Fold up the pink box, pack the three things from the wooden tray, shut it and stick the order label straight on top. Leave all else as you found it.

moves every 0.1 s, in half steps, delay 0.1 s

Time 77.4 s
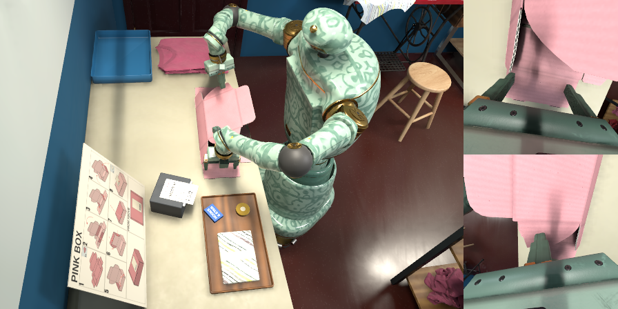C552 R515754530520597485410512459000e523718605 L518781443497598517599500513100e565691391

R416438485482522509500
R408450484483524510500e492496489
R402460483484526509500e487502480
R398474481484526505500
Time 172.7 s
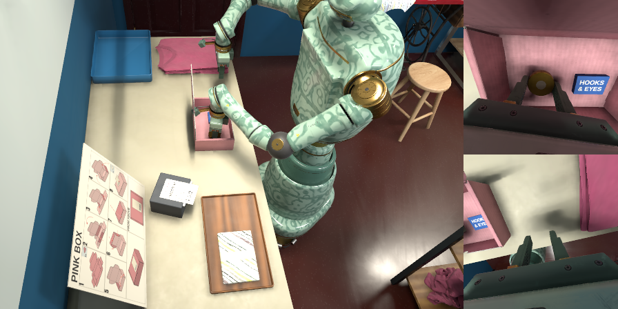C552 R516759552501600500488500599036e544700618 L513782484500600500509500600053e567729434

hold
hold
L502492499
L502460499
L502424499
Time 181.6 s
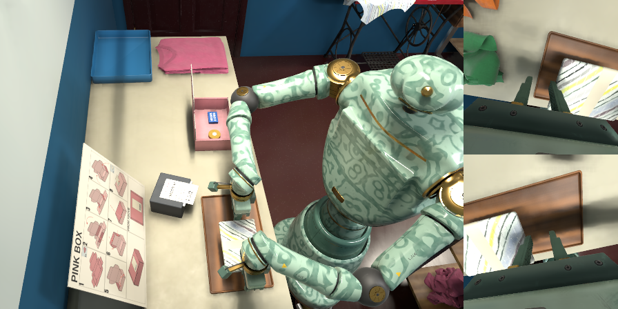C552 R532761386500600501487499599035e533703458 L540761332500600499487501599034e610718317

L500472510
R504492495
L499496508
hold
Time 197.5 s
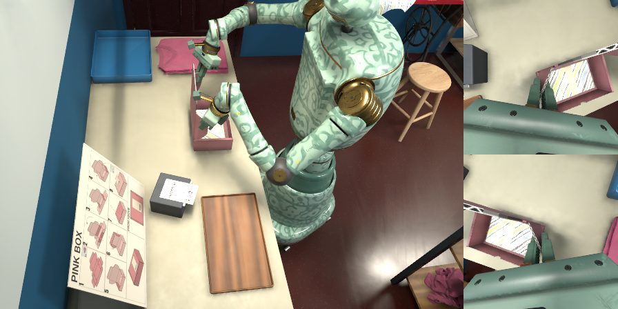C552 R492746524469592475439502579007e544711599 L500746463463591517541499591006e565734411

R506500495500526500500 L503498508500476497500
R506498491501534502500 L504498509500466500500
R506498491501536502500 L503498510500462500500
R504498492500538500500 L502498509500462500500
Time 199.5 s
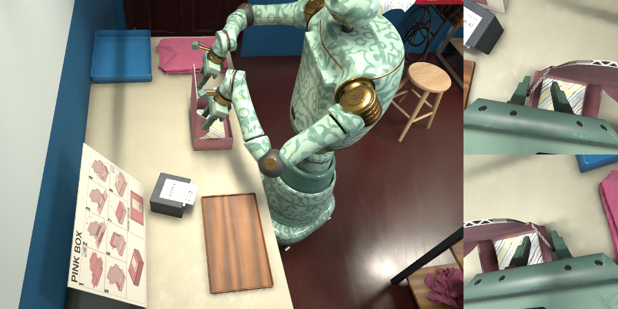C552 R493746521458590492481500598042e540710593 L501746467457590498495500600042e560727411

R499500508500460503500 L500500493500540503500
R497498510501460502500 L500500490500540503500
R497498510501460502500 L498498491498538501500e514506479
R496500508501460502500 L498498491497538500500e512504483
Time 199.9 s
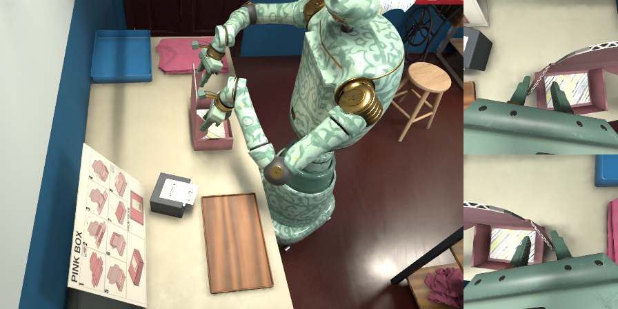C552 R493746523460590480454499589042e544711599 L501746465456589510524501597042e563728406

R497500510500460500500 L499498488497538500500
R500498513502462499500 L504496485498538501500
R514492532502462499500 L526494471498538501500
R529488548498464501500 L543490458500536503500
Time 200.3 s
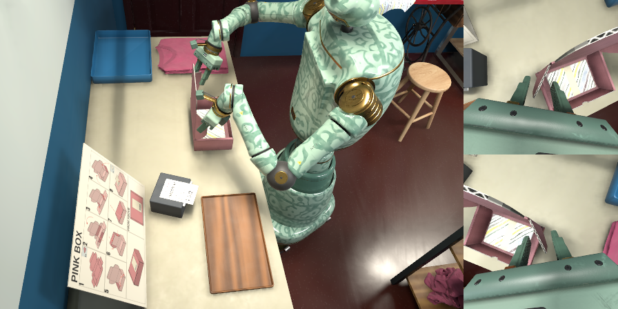C552 R492746525466590472434499575042e546710602 L501746463460590519546501589042e565728402

R526490548492464503500 L536490461505534506500
R510496533485466506500 L515494474513534510500
R493502518479468506500 L496502481518532511500e542526486
R486504508478468507500 L486504485518532511500
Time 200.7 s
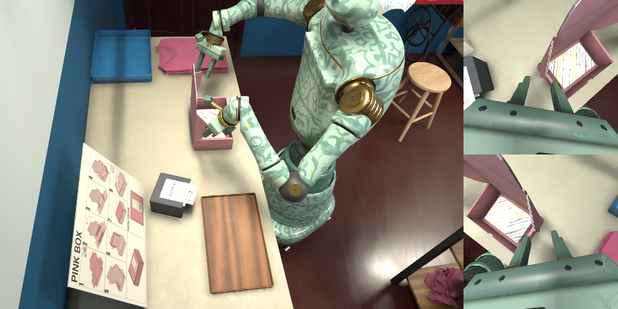C552 R496745534473586456415501553042e556709613 L506745455463586536569499572042e576730392

R484502502478468507500 L484504492520532513500
R483502500478468507500e510524493 L484502495520530513500
R483502500476468508500 L482504493520530513500
R483504500476468508500 L482504493520530513500
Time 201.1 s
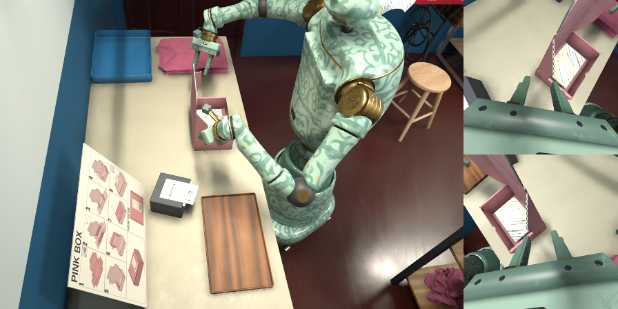C552 R492745535481578440406504535042e558712613 L504745453466577554582496557042e580734392

R481504502476468508500 L482504493520530513500
R481502502478468507500 L482504493518532514500e492512519
R482502503478468507500 L484502492518532514500
R482500503476468508500 L487504492520530513500
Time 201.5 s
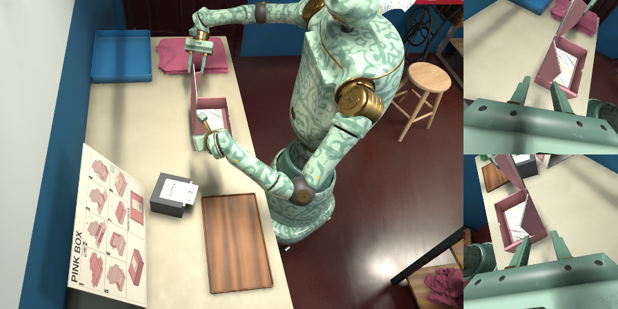C552 R488746535494564423400503510042e555718608 L499746452475563573594498534042e579736396

R484502505476470508500 L486502491520530513500
R485502504478472507500 L487504492518528511500
R491500502486482505500 L491500494510518507500
hold
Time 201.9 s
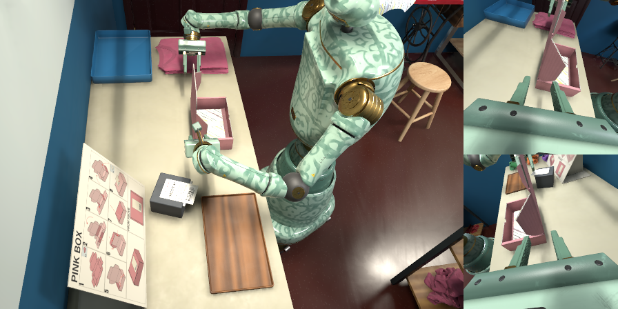C552 R485747536507551415400498490042e551720601 L497747450486552584599502516042e575735398

L503498500
L503500500500500500500
hold
L500500500
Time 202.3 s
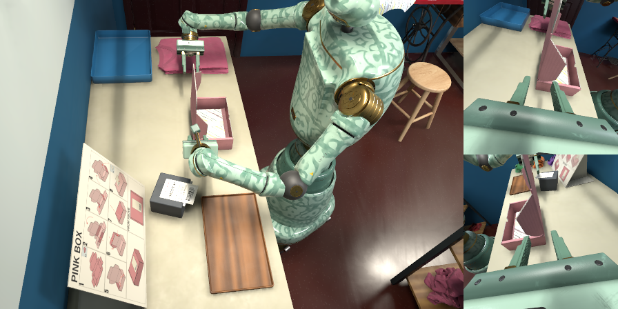C552 R485747536509550414401497488042e550720600 L496747450488550586599503513042e574735399

R500500497 L501498504
R503500480 L497498522500500503500
R503500460500498503500 L493498540
R507500450 L493500550500500503500
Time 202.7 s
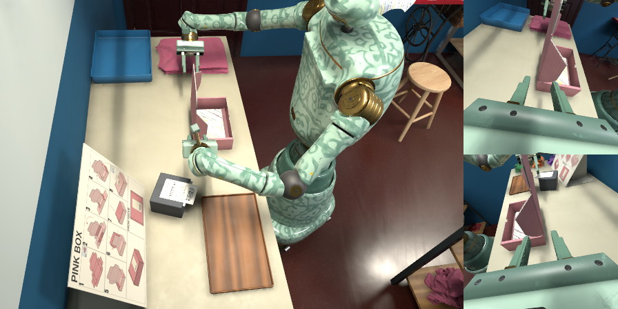C552 R485747533509550414401497487042e549721599 L496747453487550586599504512042e573735401

R512498449 L495500554
R514498449 L498498554
R512500449 L499498556
R509500448 L496500555e492512533
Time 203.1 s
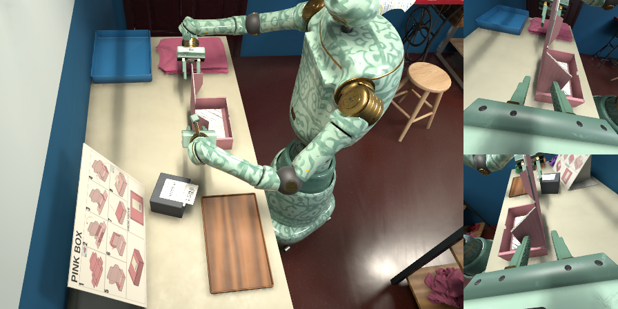C552 R487747523510550414401496487042e549723595 L495747464487550586599505512042e571737406

R508500447 L494500555e490510537
R509498448 L494498555
R508498451 L496498551
R506500468 L497498532
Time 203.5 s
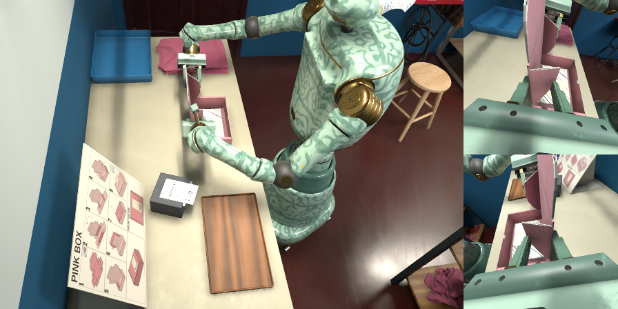C552 R488747513510550414401496486042e548724592 L494747474487550585599505512042e569738412

R502500486
L498498501501498502500
R500498500
hold
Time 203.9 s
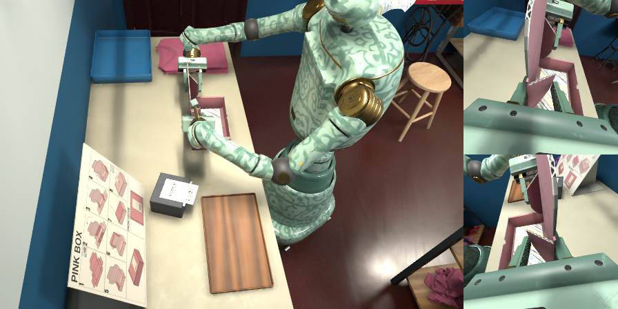C552 R489747509510550414401496487042e547725590 L493747478487550586599505513042e569738414

hold
hold
R501498502500502500494 L503498500500500497494
R501498502500502497500
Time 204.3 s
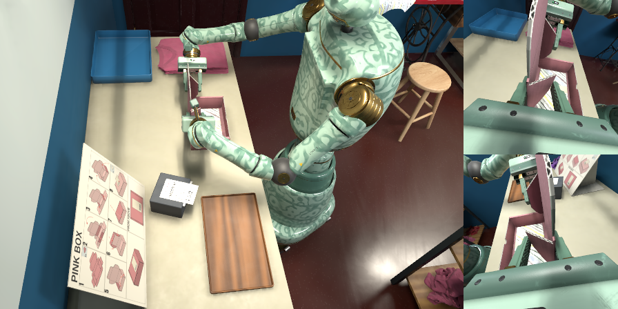C552 R489747509510550414401496486042e547725590 L493747478487550586599505513042e569738414

R503500500502500496494 L502500499499500496494
R503500500501500494500 L502500499501500494500
R503500500499500496494 L502500499501500494494
R503500500500500497500
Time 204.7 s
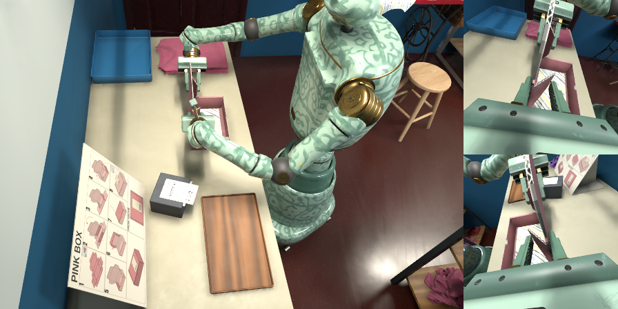C552 R489747509510550414401499487027e547725590 L493747478489550586599501512029e568738414

R503500500500500497494 L502498499499500498494
R506500501500500500500 L503500500500500503500
R514500502498500514494 L511500502499500516494
R522502503497500530500 L522502503497500530500
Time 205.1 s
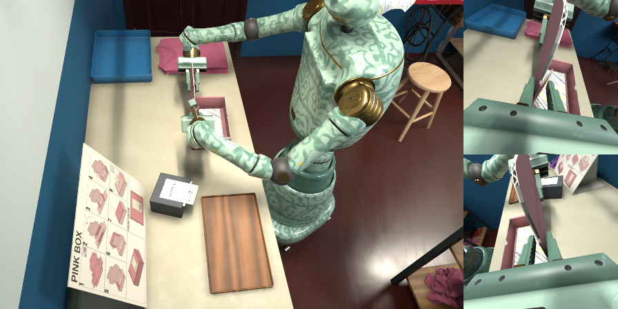C552 R489747509510550414401498488016e548726591 L494747478488550586599502512018e569739414

R528504504496500538494 L530502503495498536494
R528504504496500538500 L530502503494498539500
R528508504495500536497 L527506502494500539496
R527508502493500538500 L525506504496500538500
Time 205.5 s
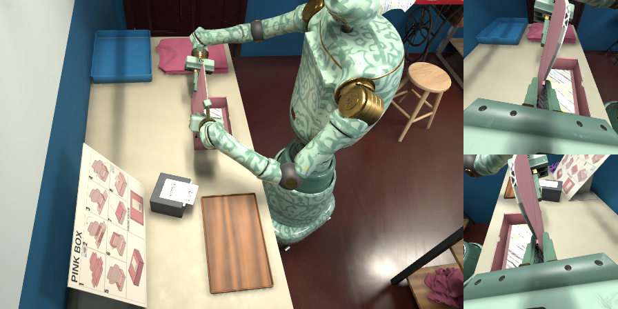C552 R495748510497548413405472488010e558731597 L499748479475548584595528512009e580746414

R525510504494500539497 L524508502496498538497e560536520
R525510504494500539500 L524510502496498538500e562536526
R522514503493500538500 L523514500496498538500
R522516503493500538500 L521514502496498538500
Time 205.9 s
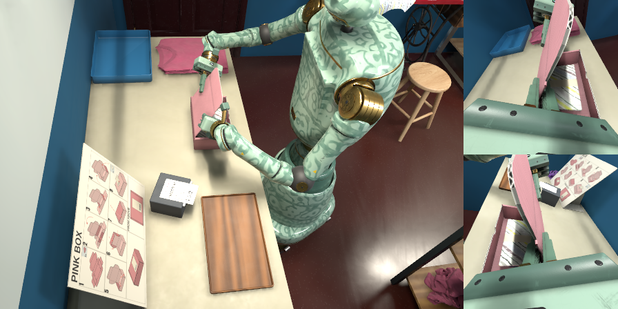C552 R500750511485543411416446488009e569738599 L504750480464543583584553510008e592753418

R521518504492502536500 L520516500497498540500
R520518503494502535500 L518516501498498537500
R512512503494502522500 L512510499498498524500
hold
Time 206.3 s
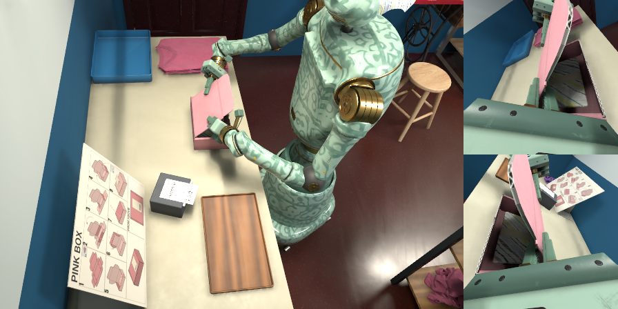C552 R504754511475535410433427490009e579743598 L508754480454535581568573507008e602757422

hold
hold
R512484539497500500533
R522468576499500498500
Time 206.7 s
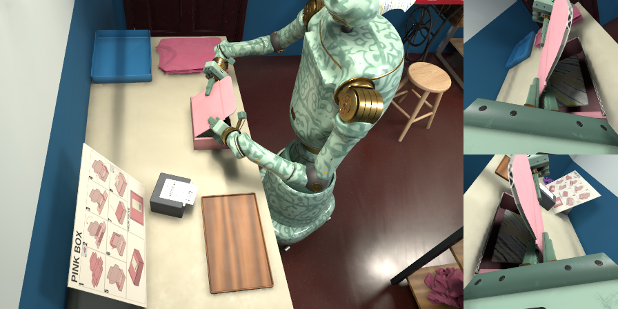C552 R504754511474534410434426491009e579743598 L508754480453535581567574507008e602757422

R520456590506506498500
R512454566515510496500 L503498500503498500500
R496458535523516498500
R485458514528518497500
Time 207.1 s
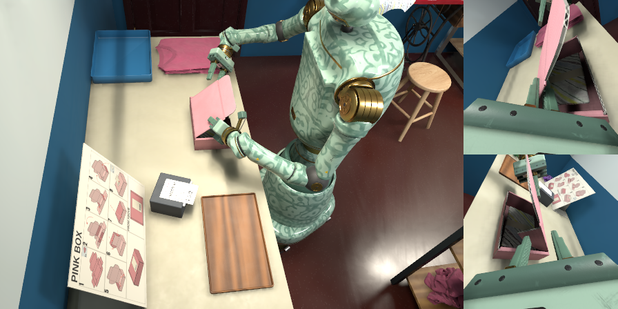C552 R507747526471539413433427489042e584735611 L508754480452534581566574507008e602757422

R481462502529520496500
R482462499530522497500 L501498502501500502497
R488466494530522497500
R496472485529522496500
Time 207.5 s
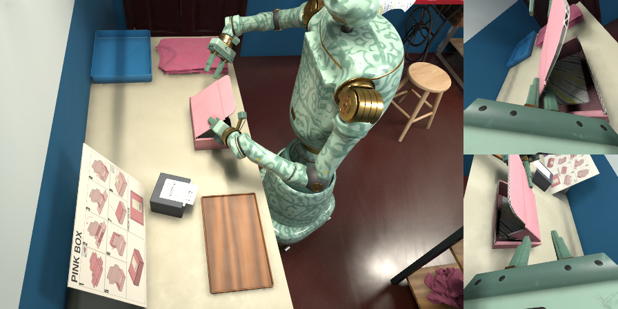C552 R503738527460558430429431484042e573724615 L508754480452534581566574507008e603757422

R506482471528524494500 L500498500503500500500
R513488460527524492500
R518490454527526492500
R520490453527526492500
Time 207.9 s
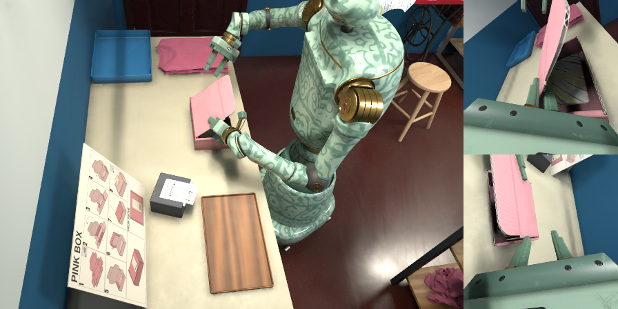C552 R505734521453573450423438482042e558723606 L508754480452535581567574508008e602757422

R521490452527524492500
R521490452528524491500
R522492453528524491500
R524492452527524492500
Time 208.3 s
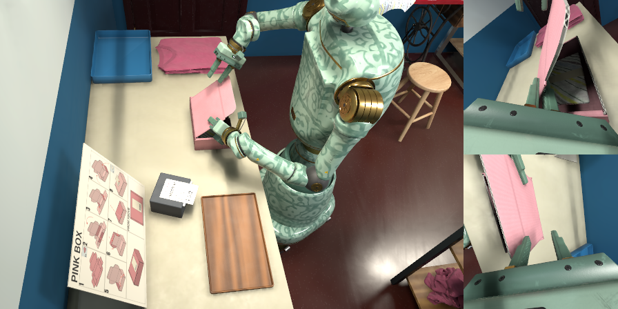C552 R509732510451583474417446485042e539715588 L508754480452534581567574508008e602757422

R531502444522522493500e438440404
R537514440518516494500
R537528460511510492500
R529536486505504486500
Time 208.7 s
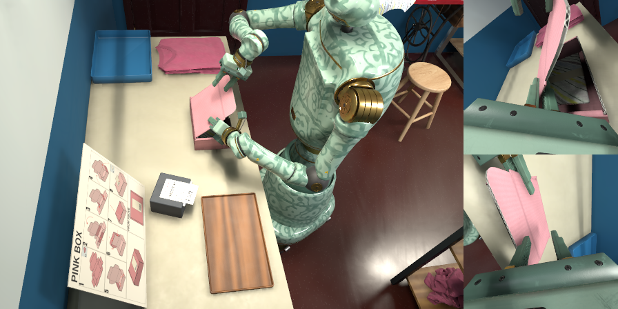C552 R516734499452588494413452488041e529705570 L508754480453535581567574507008e603757421

R517542500501500482500
R508546501500500480500 L498494504503498500504
R499548498498500481500e520550503
R489546498500500483500e521550502
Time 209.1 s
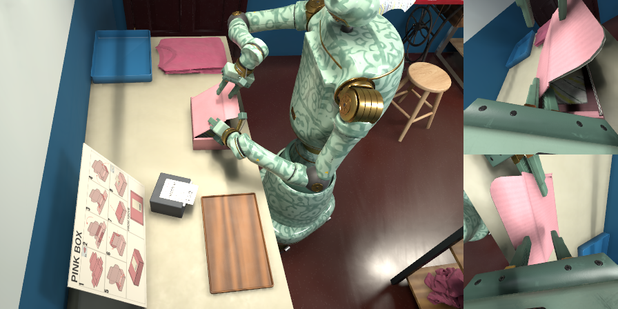C552 R518740499461592496409461488041e530707570 L509755480453535581566575506008e603757421

R480542497501500484500
R475536496500502487500
R480526497
hold
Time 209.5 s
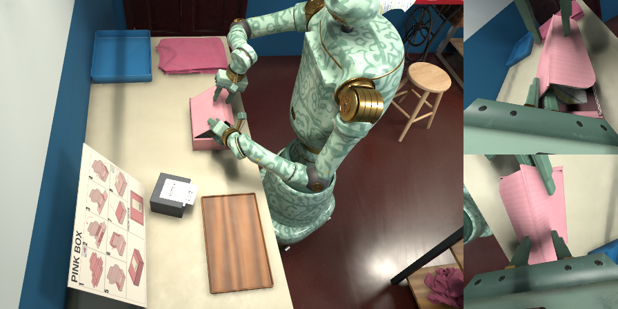C552 R515748498473596497405473487042e533715569 L508755479452536580566575507008e603757422

hold
hold
R496506498496498508492
R498510497495496516500 L502496503
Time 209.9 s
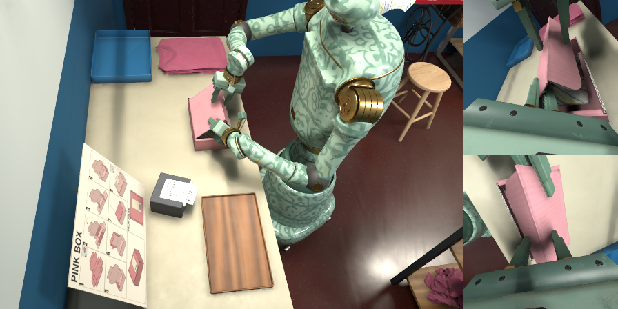C552 R514749498473596497405472487042e534716569 L508755480452535581566574508008e603757422

R503520498495496524500 L506502505501502512500e516506515
R510526500495498526500 L511508504500500523500e531510524
R514530502495500526500 L512510506498500527500e538512527
R512530503493502528500 L512512506498500527500
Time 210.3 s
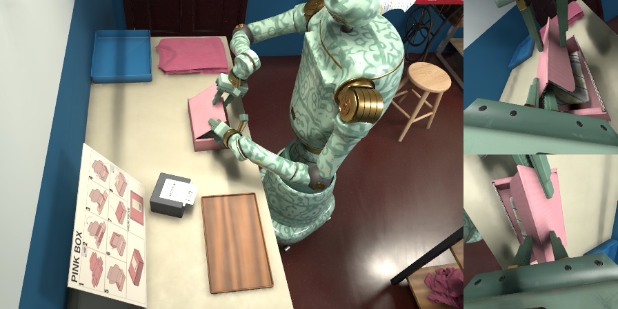C552 R515752497457590494411457486035e538723571 L509757480449531580559581507008e608758425

R511532502493502528500 L511514504498502527500
R510532503495500526500 L511514504498500527500
R510532503495500526500 L509514506498500527500
R507530502494500525500 L508514504498500527500
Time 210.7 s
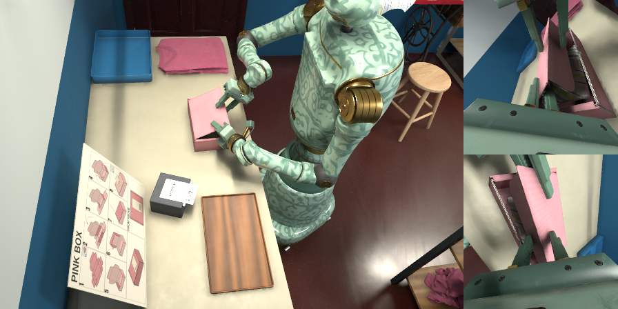C552 R518758498440580491421439487035e544730573 L511760480443523579542591504008e614759429

R504522502496500515500 L505508504
L502502503500500507500
L502498503501502502500
hold
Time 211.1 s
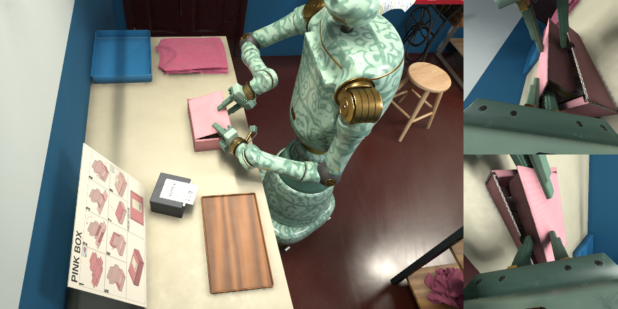C552 R519761498433573490428432488036e545732574 L512762480441518579532595503008e616759430

hold
L502496503502502499516
hold
hold
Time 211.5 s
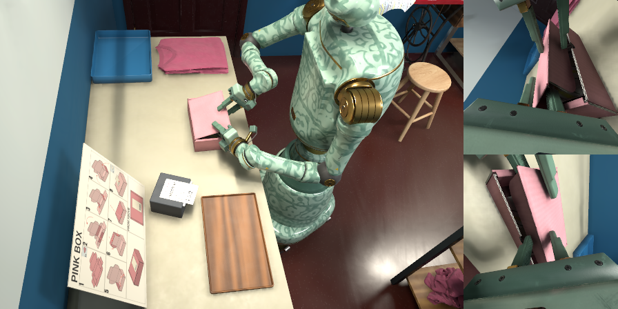C552 R519761498433573490428432488036e545732574 L512762481442518579533594503024e616759430

hold
L500498497
L512496483e514498495
L525492466
L533490458
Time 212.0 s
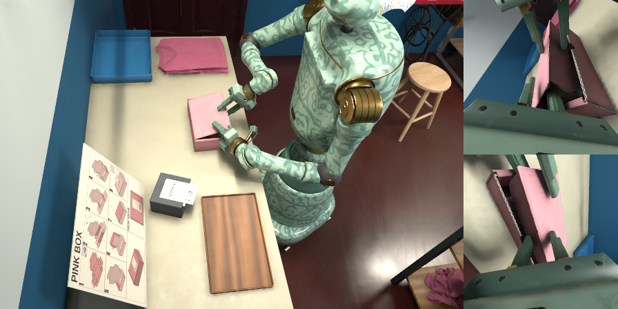C552 R519761498433573490428432488036e545731574 L514761478442518580533594503024e618759428

L533490458
R500502503502500486500 L533488458
R501500504505498474500 L529486456
R501498504505496466500 L503476438
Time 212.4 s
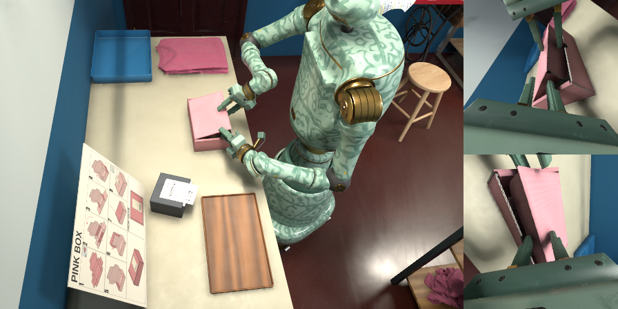C552 R519761498438577490424437488036e545731574 L521759469442518579533594503024e625757421

R502498503506496465500 L476466421e471488444
R502498503506498465500 L462460409
R502498503506498465500 L466464408498498501500
R502500503506498465503 L482472399494494502500
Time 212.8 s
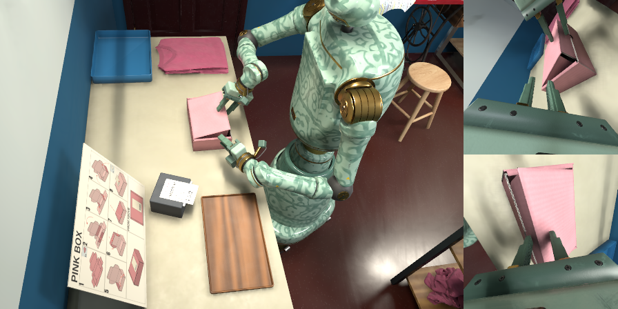C552 R519761499458591492411458483034e541727573 L516752452442517579533594503024e619754408

R504504502506498465500 L501484394490488500500
R506506501506498465500 L515498394487482500500
R506506501508500467500 L525506394484478499500e548484477
R506510501508500467500 L528510394484478499500
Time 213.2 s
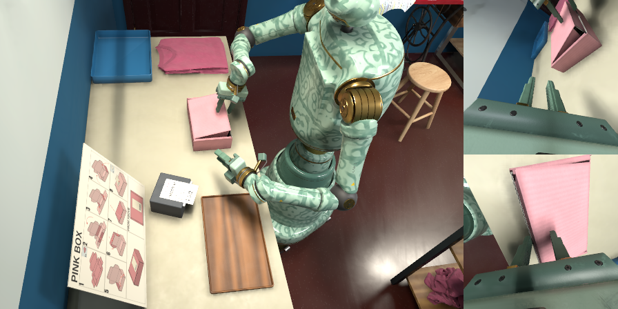C552 R520762499483598496404482481038e538722571 L516750430434523572533595499024e625749399

R503514500508500467500 L525514394484478499500
R503522500506500468500 L500524403487482500500
R503526500505500474500 L471536412490484500500
R503520500502500483500 L439546436493490500500
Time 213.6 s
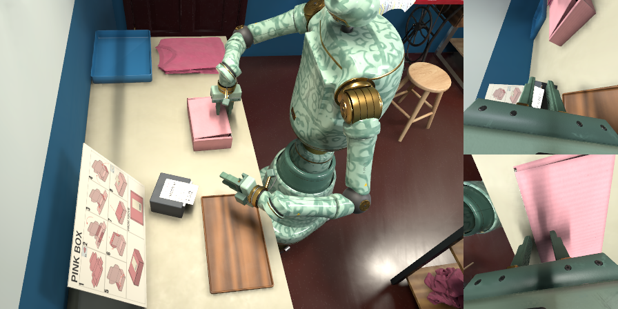C552 R521765499506600501402506480037e536721567 L519754409425530559533594495024e628747396

R498502501e502504496 L424548462
R489466508500502500500e492482506 L445532484
R476438518498504501500e480458517 L478514497
R452440536496508498500e483460528
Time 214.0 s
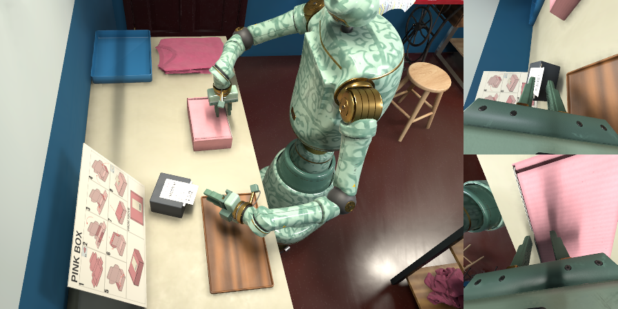C552 R520765499511599502402511481037e536720567 L507762401424531557533594494024e617748396

R432464549495512496500
R419482556495514496500
R416484558493516498500
R418484557493516498500
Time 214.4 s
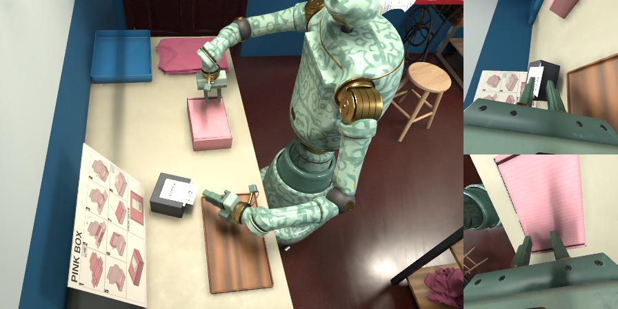C552 R505755510513599497401513489037e533713574 L507762402424531556533594493024e617748396

R424484555493514498500
R452492533
R481496514
hold
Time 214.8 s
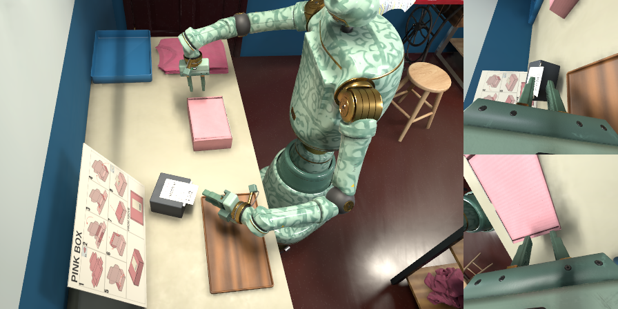C552 R492753519515599492401514496037e533711576 L507762402424531556534594493024e617748396

hold
R502500499500500500463 L487504502
L474510505
L466514505
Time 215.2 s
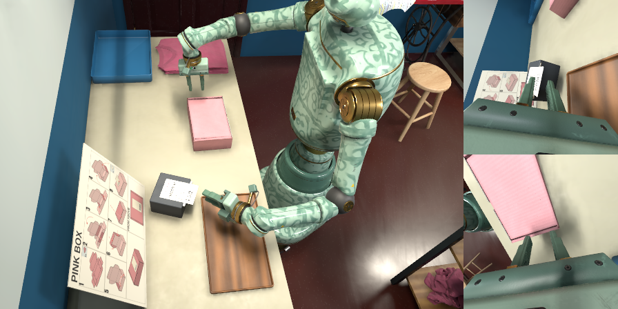C552 R492753519514599492401514496030e533711576 L506762402424531556533594493024e616748396

L466512505
L465508506
L468506507
L478502504
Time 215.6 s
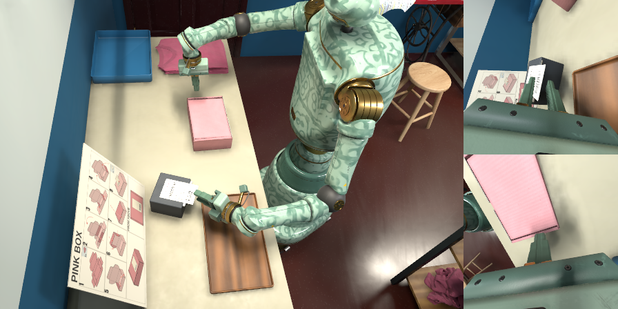C552 R492753519514599492401514496000e533711576 L499765403424531557533594493024e608748398

hold
hold
L503500500
L502500499500500500476
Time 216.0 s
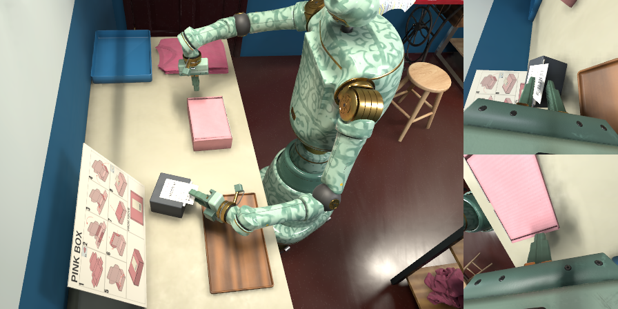C552 R492753519514599492401514496000e533711575 L496765404424531557533594493024e606748398

hold
hold
hold
hold
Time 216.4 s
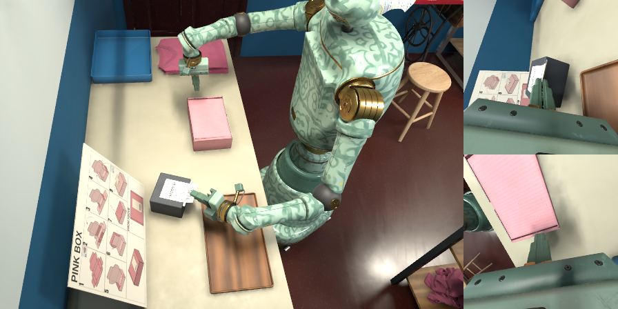C552 R492753519514599492401514496000e533711576 L496764404423530557532595494000e606748398

L501512502e511486472
L501512504e520466443
L502512506e520450427
L502512506501502494500e514444429
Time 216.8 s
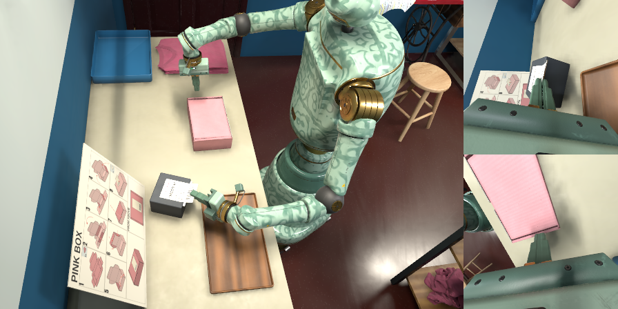C552 R493753519514599492401514496000e533711575 L496764403423529556531595494000e608743390

L503512508e507442432
Le500442440
R498500501 L503514510e493442448
Le489444456
